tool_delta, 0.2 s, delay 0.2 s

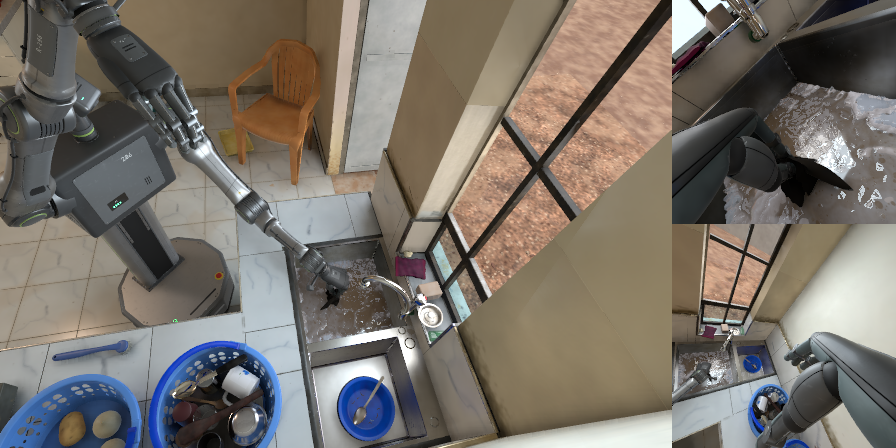R -271 444 532, 0 100 0, 84 0 -55, 114, tips 18 -13 147, 25 124 148, 5 125 149, -15 125 145, -33 123 122. L 117 1392 625, 1 100 0, -99 1 14, 0, tips 20 -48 147, 25 -64 151, 4 -55 148, -15 -57 145, -33 -60 130. Camera 2103, 7 81 58, 100 -8 0

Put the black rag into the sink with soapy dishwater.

R500500500 L459500555500500500500t499485494i499517494m501503499r500499500l500500500
